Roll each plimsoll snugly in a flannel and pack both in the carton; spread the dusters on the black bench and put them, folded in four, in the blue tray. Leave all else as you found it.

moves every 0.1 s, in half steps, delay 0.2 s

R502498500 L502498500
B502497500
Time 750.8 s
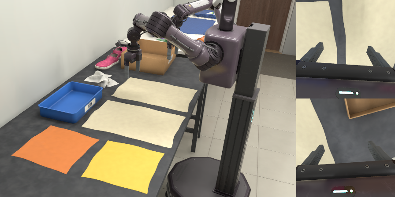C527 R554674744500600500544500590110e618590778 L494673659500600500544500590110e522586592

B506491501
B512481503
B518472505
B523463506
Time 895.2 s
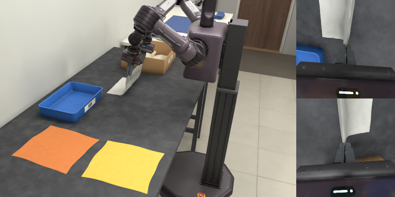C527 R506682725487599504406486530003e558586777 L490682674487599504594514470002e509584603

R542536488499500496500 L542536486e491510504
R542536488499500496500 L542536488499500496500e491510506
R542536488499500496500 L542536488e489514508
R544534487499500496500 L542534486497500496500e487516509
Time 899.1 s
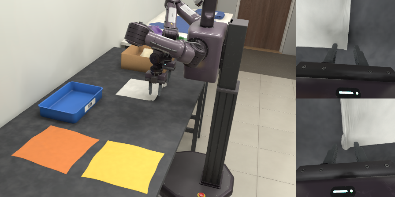C527 R542702714500600500405500530041e550595776 L526702663500600500595500470041e499601603

R468458512 L466456513
R457458519 L452456513
R447458518 L446458515e515476491
R454466515 L454466513e516466499
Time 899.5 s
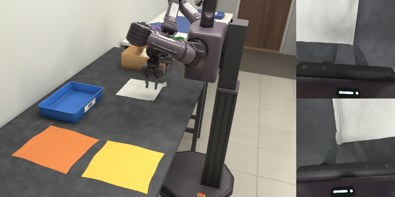C527 R536693716500600500405500530041e556591778 L519693665500600500595500470041e501600598

R468476512 L467476510e511474502
R485488507 L485488505e504490501
R496496501
hold
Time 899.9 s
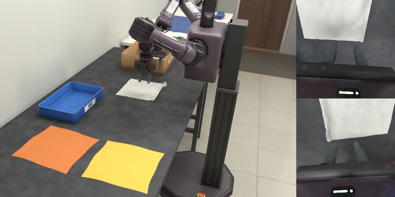C527 R526687719500600500405500531041e559588779 L510687667500600500595500470041e505594597

R502498500
hold
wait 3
L500500500
hold
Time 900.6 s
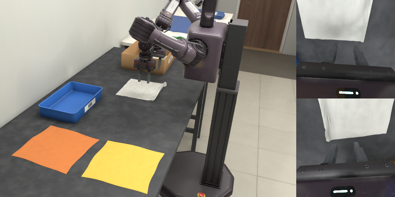C527 R526687719500600500405500530041e559588779 L510687667500600500595500470041e505594598

hold
hold
R478514502 L479512508
R451528508500500500497 L455526519500500500497
R431540511e462518481 L436540525
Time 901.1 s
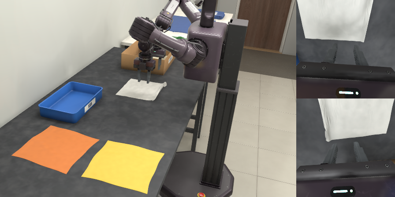C527 R526687719500600500405500530041e559588779 L510687667500600500595500470041e505594598

R423546511e459520475 L428546528
R429546512e461524477 L434546525
R439542510498500502496 L443542521
R451538508 L454538517
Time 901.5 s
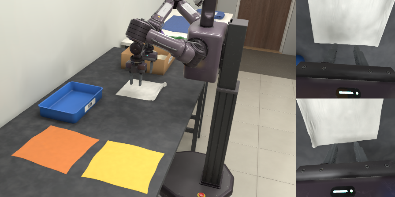C527 R514693721501600500405501530041e551592775 L499694672501600499595499470041e500598604

R460538506500500502500 L464536515
R468536504 L470536512
R476532505 L475534509
R486526503 L487528507e493512516
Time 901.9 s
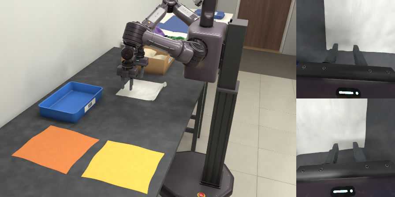C527 R500704723500600500405500530036e545598771 L486704677501600499595499470038e497603611

R496520501 L496520503e496508511
R502512500 L502512500e497506507
R502506500
R502504500 L502504500500500500497
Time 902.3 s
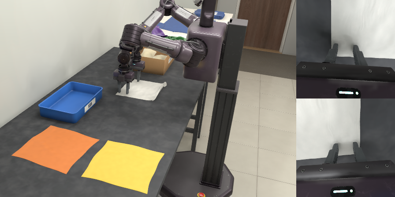C527 R496711724500600500405500530036e541602769 L482711678501600500595499470038e495606614

R498504500 L498504500
R479502508 L479502508
R456502515 L456502515500500500496
R443504519e481510475 L442502517
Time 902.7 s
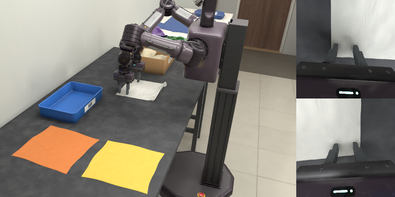C527 R496711724500600500405500530036e541602769 L482711678500600500595500470037e495606614

R439502520e480510471 L438502518500500500504
R441502520e479522476 L442502517
R448502518500500500503e481530483 L450502516500500500505
R469494510 L469494510
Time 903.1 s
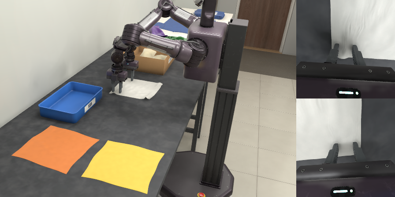C527 R484711727500600500405500530036e538604765 L470711682500600500595500470033e494607620

R493484503500500500504 L491484504500500500504
R502470500 L504470499
R510462498 L509462496
R524460495 L521458492
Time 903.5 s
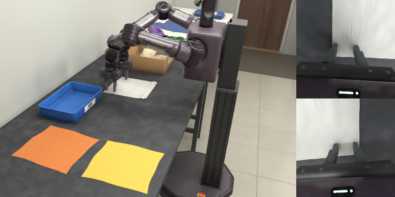C527 R477710730500600500405500530039e536606763 L462710684500600500595500470040e494608624

R537460493 L534460485
R555458491 L551458478e512472465
R567458487 L564460473e514472459
R561466488 L559466476
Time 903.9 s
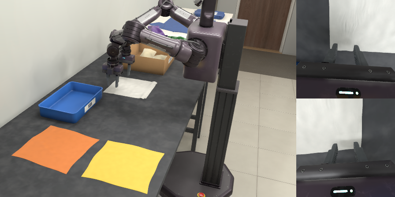C527 R481702729500600500405500530040e540601766 L466702683500600500595500470040e496603620

R547478491 L543476481
R526490495 L523488492
hold
hold
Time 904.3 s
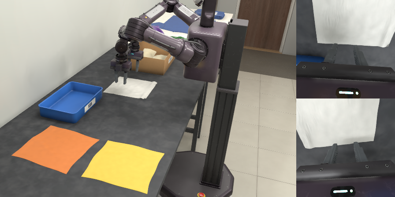C527 R494694727500600500405500530040e546597772 L478694678500600500595500470040e499598611

L502500500
hold
hold
hold
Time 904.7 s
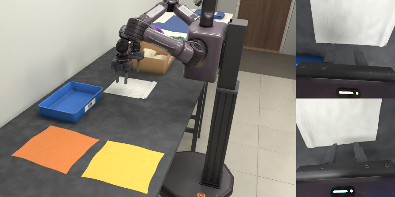C527 R494694727500600500405500530040e546596772 L479694677500600500595500470040e499598611

R502498500
hold
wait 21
R514514499 L511514496
R524530497 L521530494
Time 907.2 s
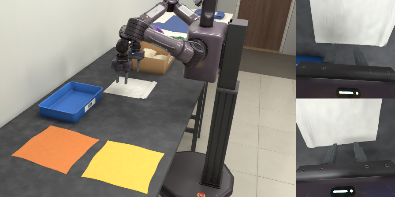C527 R494694726500600500405500530040e546596772 L479694677500600500595500470040e499598610

R528542499 L525542493
R526546499e495518505 L525546491
R518542501 L517542495
R510536500 L510536498
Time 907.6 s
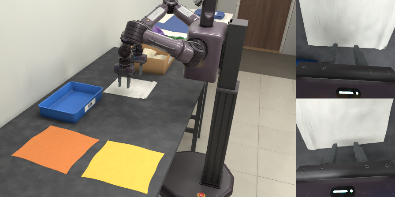C527 R499701726500600500405500530040e546599774 L483701676500600500595500470040e498601610

R504530499 L506530499e494510509
R502524502 L504524499
R504516501 L502516500
R502512500 L502512500
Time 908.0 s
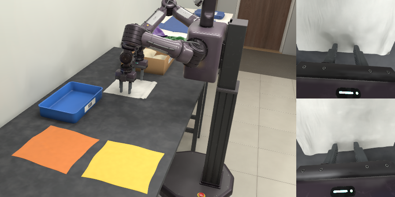C527 R500709726500600500405500530040e545603774 L485709676500600500595500470040e496605611

R502508500 L502508500
R502506500500500500497 L502506500500500500497
hold
hold
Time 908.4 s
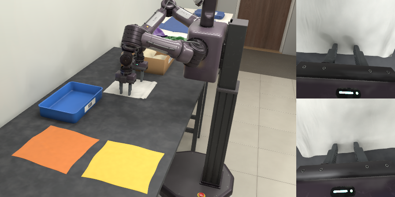C527 R501711726500600500405500530040e544604774 L485711676500600500595500470040e496606611

R502506500500500500490 L502506500500500500490
hold
R502506500500500500497 L502506498500500500497
hold
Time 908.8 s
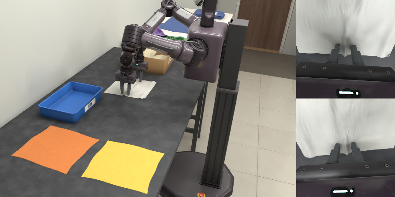C527 R501711726500600500405500531028e544604774 L485711676500600500595500470028e496606612

hold
hold
R502506500500500500490 L502506498500500500490
hold
R502506500500500500497 L502506500500500500497
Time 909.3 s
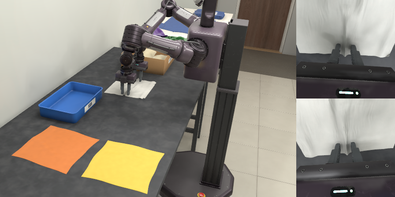C527 R501711726500600500405500531019e544604774 L485711676500600500595500470019e496606612

hold
R502506500498500500493 L502506498500500500493
hold
hold
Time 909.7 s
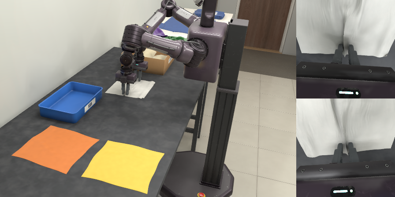C527 R500711726500600501405500531014e543604774 L485711676500600500595500470014e496606612

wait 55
R504498501 L502498500
R504488501 L502488500
R502472500500500500495 L502472500500500500495
R502458498 L504458499
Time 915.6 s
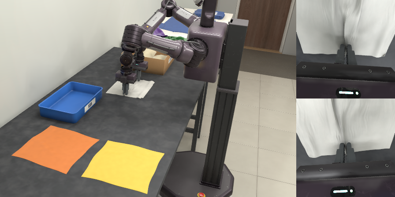C527 R501711726500600500405500531004e544604774 L485711676500600500595500470004e496606611

R502446498500496500500 L502448498500498500500
R498440498500494500500e513466493 L500440498500496500500
R490432500500494500500 L498430498500494500500
R484428501502492500500 L497426496500492500500e517466491
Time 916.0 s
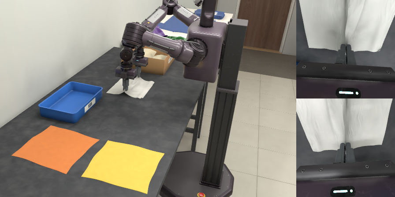C527 R501703726500600500404500529003e546600775 L484703675500600500596500471002e497602609

R478432500500492500500 L497434494500492500500e517468491
R475446499500490500500 L497448493500490500500e513478493
R471464497500482502500 L495464493500482502500e509486494
R464478495501476504500 L495476493501474504500e508486500
